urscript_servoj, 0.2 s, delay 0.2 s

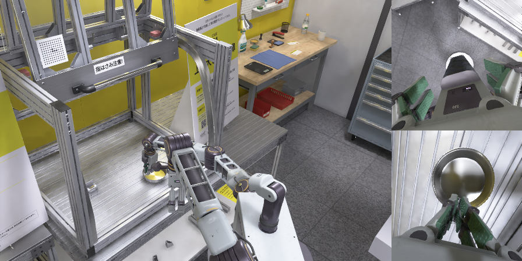R joints 51 71 -52 49 -101 78 -73, 517 -803 86, 6 -6 -100, -73 68 -8, 9. L joints 155 15 -103 86 -29 101 -110, 350 -43 625, 0 0 -100, 0 -100 0, 112. Torso joints 345. Camera 353 877 1555, -5 -82 -57, -100 2 5
servoj([0.8928, 1.2445, -0.8990, 0.8466, -1.7699, 1.3687, -1.2685]) # right
rq_move(235) # right
servoj([2.6967, 0.2673, -1.7994, 1.5076, -0.5033, 1.7602, -1.9251]) # left
rq_move(0) # left
set_torso([0.345])

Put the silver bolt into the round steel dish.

servoj([0.8418, 1.2772, -0.8885, 0.7710, -1.7179, 1.3133, -1.3757]) # right
rq_move(255) # right
servoj([2.6962, 0.2680, -1.7999, 1.5076, -0.5040, 1.7605, -1.9260]) # left
